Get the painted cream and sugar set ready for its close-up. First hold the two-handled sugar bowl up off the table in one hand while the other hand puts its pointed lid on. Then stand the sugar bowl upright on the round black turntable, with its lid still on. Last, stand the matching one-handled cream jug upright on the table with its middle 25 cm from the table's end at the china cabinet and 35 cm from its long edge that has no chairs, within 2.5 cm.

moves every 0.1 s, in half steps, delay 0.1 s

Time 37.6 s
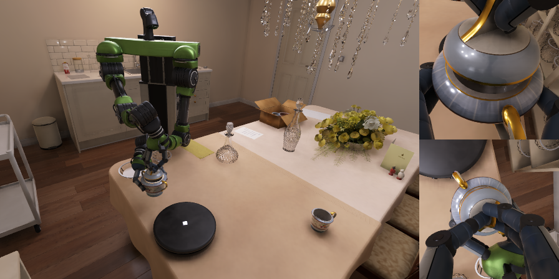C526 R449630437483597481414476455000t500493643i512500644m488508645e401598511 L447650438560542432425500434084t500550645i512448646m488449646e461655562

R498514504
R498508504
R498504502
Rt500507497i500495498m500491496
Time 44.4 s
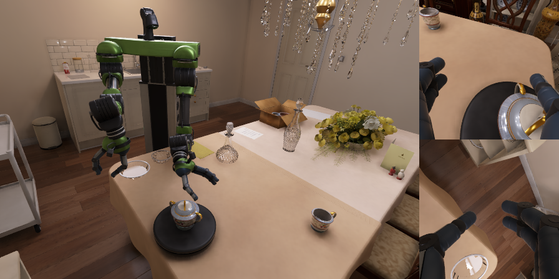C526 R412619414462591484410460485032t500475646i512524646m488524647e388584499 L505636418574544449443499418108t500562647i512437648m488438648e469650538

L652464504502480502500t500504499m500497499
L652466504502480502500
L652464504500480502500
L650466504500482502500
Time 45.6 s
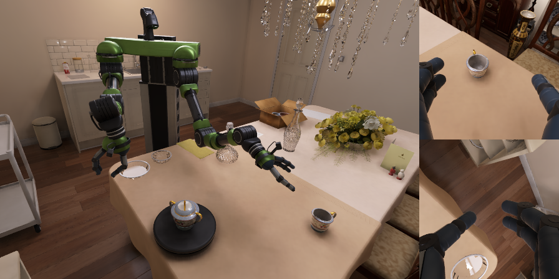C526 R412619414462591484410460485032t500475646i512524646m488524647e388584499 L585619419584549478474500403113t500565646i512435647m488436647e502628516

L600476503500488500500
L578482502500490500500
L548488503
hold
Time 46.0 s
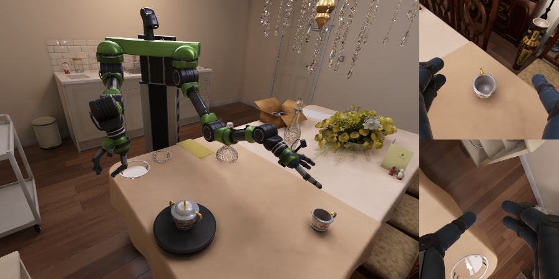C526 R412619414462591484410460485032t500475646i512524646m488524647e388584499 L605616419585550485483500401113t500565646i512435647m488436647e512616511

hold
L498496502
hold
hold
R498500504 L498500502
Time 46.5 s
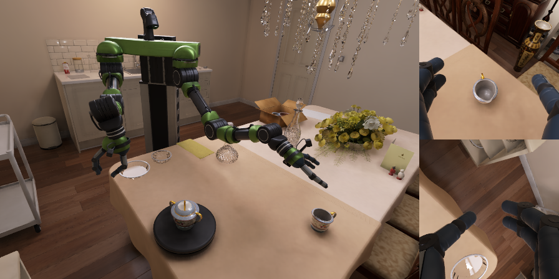C526 R412619414462591484410460485032t500475646i512524646m488524647e388584499 L608615419585550486484500401113t500565646i512435647m488436647e514614511

R498510504e502504498 L498510502e500508496
R498526504e502518498 L498524504e500524496
R498542504e502536498 L498542504e500540496
R498554504e502546498 L498554502e500548498
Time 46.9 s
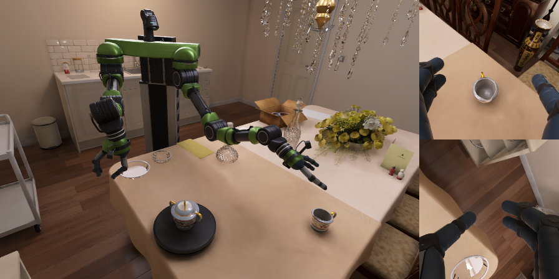C526 R412622414462591484410460485032t500475646i512524646m488524647e388586499 L608618419585550486484500401113t500565646i512435647m488436647e514616511

R498564504e500552500 L498562502e498552498
R498560504e500550500 L498558502e500550498
R498554504e502546498 L498552504e500550498
R498550504e502544498 L498548504e500548496
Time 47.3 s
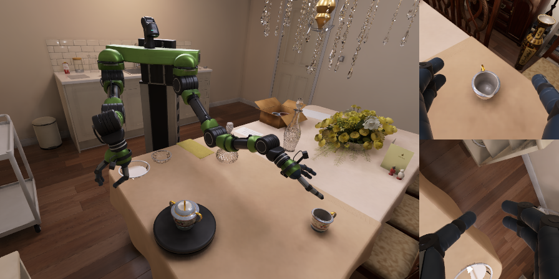C526 R412633414462591484410460485032t500475646i512524646m488524647e388596500 L608629419585550486484500401113t500565646i512435647m488436647e513625511

R498550504e502544498 L498548504e500548496
R498548504e502544498 L498548502e500546496
R498548504e502542498 L498546502e500546496
R498548504e502542498 L498546502e500546496
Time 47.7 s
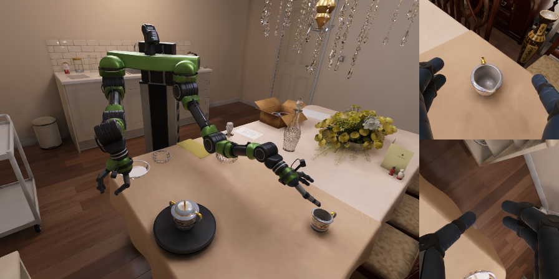C526 R412642414462591484410460485032t500475646i512524646m488524647e388605500 L608638419585550486484500401113t500565646i512435647m488436647e513634511

R498548504e502544498 L498546504e500546496
R498546504e502542498 L498546504e500546496
R498544504e502540498 L498542504e502544496
R498536504e502536496 L498534502e503540494
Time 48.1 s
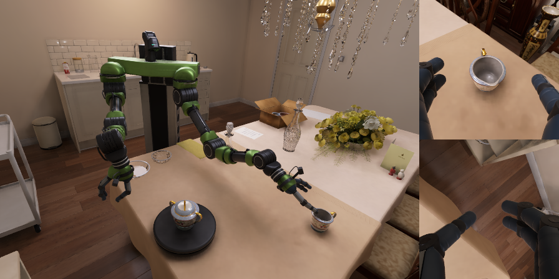C526 R412649414462591484410460485032t500475646i512524646m488524647e388613500 L608645419585550486484500401113t500565646i512435647m488436647e513643511

R498522504e502524496 L498520502e503528494
hold
hold
hold
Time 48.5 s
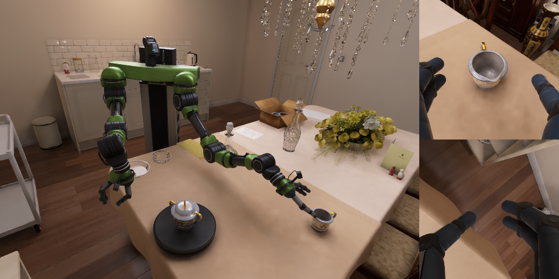C526 R412654414462591484410460485032t500475646i512524646m488524647e388619499 L608650419585550486484500401113t500565646i512435647m488436647e514649511

hold
hold
L516520500
L535542496
L551562493
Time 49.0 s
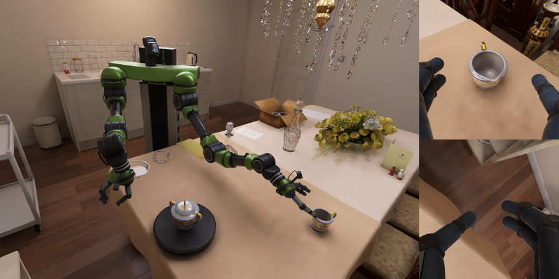C526 R412654414462591484410460485032t500475646i512524646m488524647e388619499 L608651419585550486484500401113t500565646i512435647m488436647e514649511

L555568492500500500500
L551568493
L545560495t500496500i500503500m500504500
L534544498500500500500i500504500m500505500
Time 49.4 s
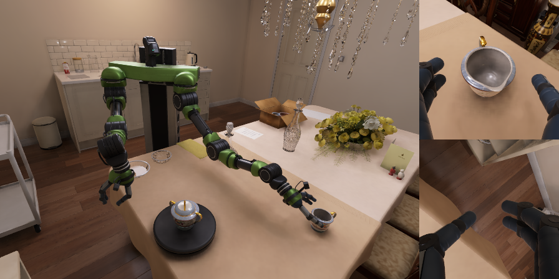C526 R412654414462591484410460485032t500475646i512524646m488524647e388619499 L617662417585550486484500401113t500565646i512435647m488436647e518643510

L522530500t500492500i500508500m500508500
L512516501t500496500i500509500m500505500
L506508503t500496500i500504500m500505500
L502502504t500496500i500504500m500504500
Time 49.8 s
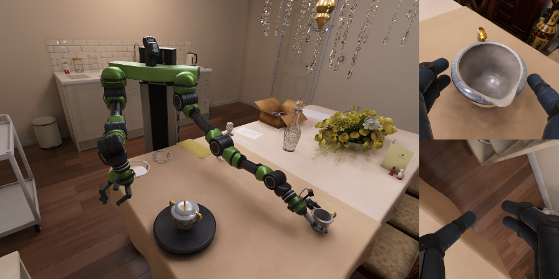C526 R412654414462591484410460485032t500475646i512524646m488524647e388619499 L623669416585550487484500401099t500559646i512443647m488443647e522636508

L500498504t500496500
Lt500497500i500503500m500503500
L498496504t500498500m500503500
Lt500490500i500510500m500511500
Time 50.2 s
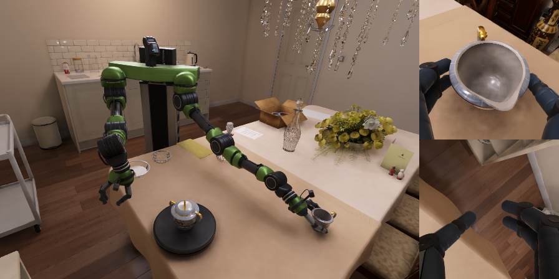C526 R412654414462591484410460485032t500475646i512524646m488524647e388619499 L623670416585550486484500401091t500555646i512447647m488446647e523635508

Lt500489500i500511500m500512500
Lt500489500i500511500m500512500
Lt500489500i500512500m500512500
Lt500498500i500502500m500502500
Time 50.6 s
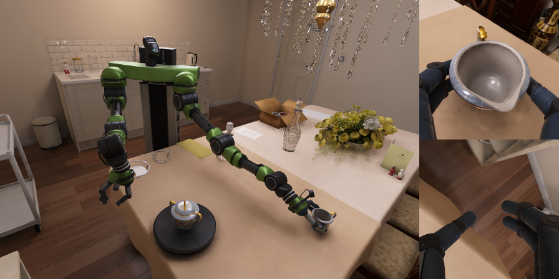C526 R412654414462591484410460485032t500475646i512524646m488524647e388619499 L623670416585550486484500401072t500545646i512456647m488457647e523634508

Lt500492499i500505499m500505499
Lt500485498i500510499m500510499
Lt500483498i500512499m500512499
L496486504t500483498i500514499m500514499
L496474504
L498458504
L498446504
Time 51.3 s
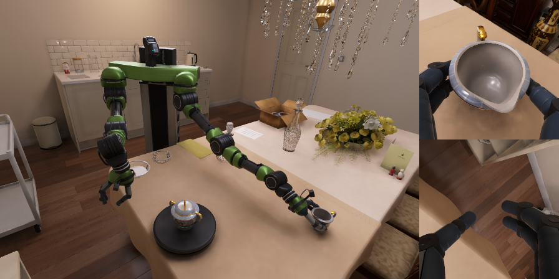C526 R412654414462591484410460485032t500475646i512524646m488524647e388619499 L623669416585550486484500401069t500543645i512457647m488458646e522635508

L498438504
L498440504
L498456504
hold
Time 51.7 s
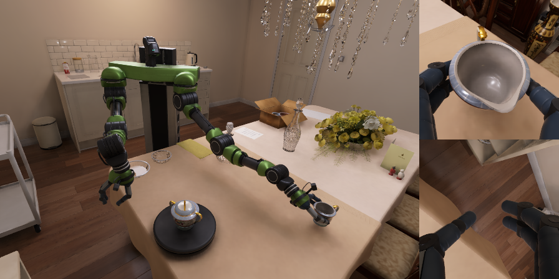C526 R412654414462591484410460485032t500475646i512524646m488524647e388619499 L623660416585550486484500401069t500543645i512457647m488458647e522635508

hold
hold
L496496504
hold
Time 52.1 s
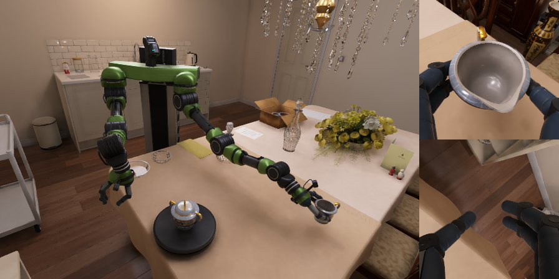C526 R412654414462591484410460485032t500475646i512524646m488524647e388619499 L624658416585550486484500401069t500543645i512457647m488458647e523635508

R498496504 L496492504
R498486504e502480498 L498482504e500480496
R498470504e502464498 L498468504e502464496
R498452504e502448498 L498450504e502448496
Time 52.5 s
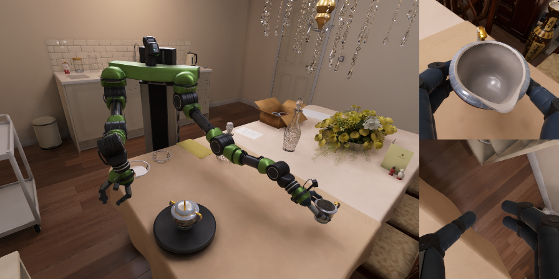C526 R412653414462591484410460485032t500475646i512524646m488524647e388619499 L623657416585550486484500401069t500543645i512457647m488458647e522635508

R498438504e502436498 L498436504e502442496
R498440504e502436498 L498436504e502442496
R498444504e502440498 L498440504e500444496
R498448504e502442498 L496446504e500444496
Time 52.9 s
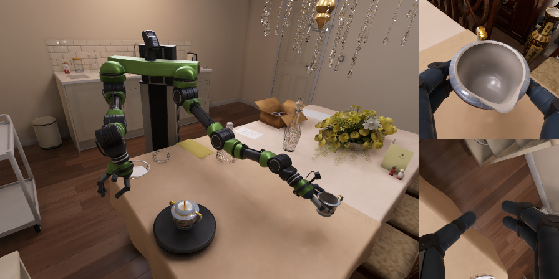C526 R412644414462591484410460485032t500475646i512524646m488524647e388610499 L623647416585550486484500401069t500543645i512457647m488458647e523627508

R498448504e502442498 L496446504e500442498
R498444504e502438498 L496444504e500440496
R498446504e502440498 L498444504e500440496
R498448504e502442498 L498446504e502442496
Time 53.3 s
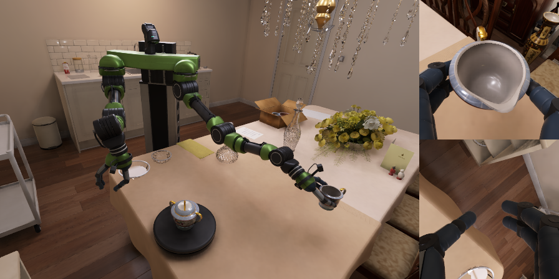C526 R412635414462591484410460485032t500475646i512524646m488524647e388601499 L623638416585550486484500401069t500543645i512457647m488458647e522618508

R498452504e502444498 L498448504e502442496
R498450504e502442498 L498446504e500442496
R498450504e502442498 L498448504e500442496
R497458506e502448500 L496456504e500444498
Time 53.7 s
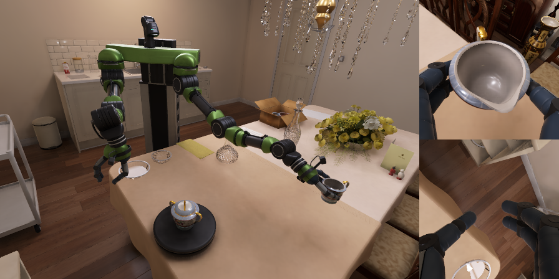C526 R412626414462591484410460485032t500475646i512524646m488524647e388593499 L623630416585550486484500401069t500543645i512457647m488458647e523609508

R497472506e502460500 L496470504e500454498
hold
hold
hold
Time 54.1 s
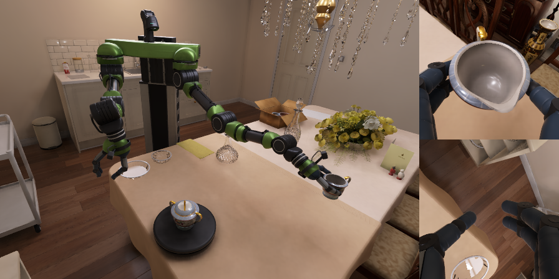C526 R412622414462591484410460485032t500475646i512524646m488524647e388587499 L623625416585550486484500401069t500543645i512457647m488458647e522603508

L498494504
R498496504
hold
L493496505
